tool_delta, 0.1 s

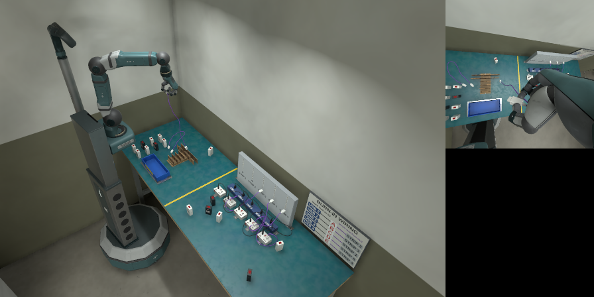R -325 975 1649, -51 86 8, 85 52 -10, 4, tips 19 33 107, 18 59 109, 6 45 63. Base. Camera 1617, 1 65 76, 100 -1 0

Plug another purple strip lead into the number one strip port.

R501497502502498498496t502520487i505479485m500501498 B500500500
